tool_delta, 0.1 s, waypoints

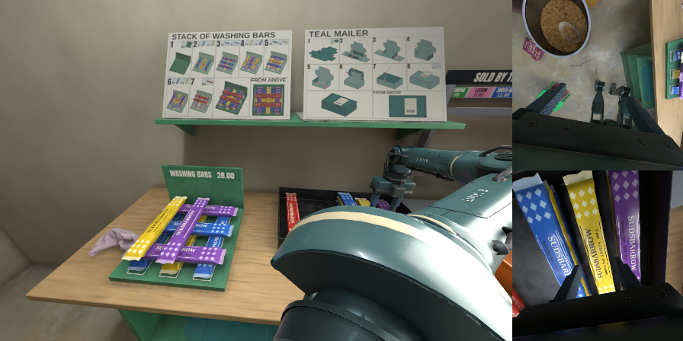R 467 402 507, 1 100 1, 99 -1 -13, 59. L -454 146 -53, 0 100 0, 57 0 82, 110. Base. Head -55 26. Camera 507, 0 44 90, 100 0 0

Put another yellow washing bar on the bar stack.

R500500503500500500500 L500500500 B500500500 E503500
